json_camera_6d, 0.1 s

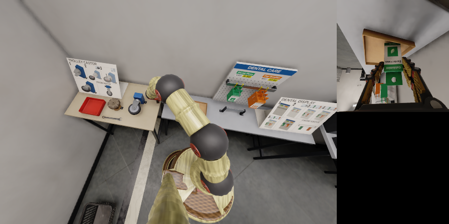R 87 -99 992, 77 12 62, -19 -89 41, 58. Base. Camera 944, 0 -43 -90
{"arm": {"position": [0.087, -0.099, 0.992], "rotation": [-0.608, 0.437, 0.663, -0.191, -0.891, 0.411], "gripper": 0.058}, "base": [0.000, 0.000, 0.000]}

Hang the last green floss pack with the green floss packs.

{"arm": {"position": [0.087, -0.099, 0.992], "rotation": [-0.608, 0.437, 0.663, -0.191, -0.891, 0.411], "gripper": 0.052}, "base": [0.000, 0.000, 0.000]}
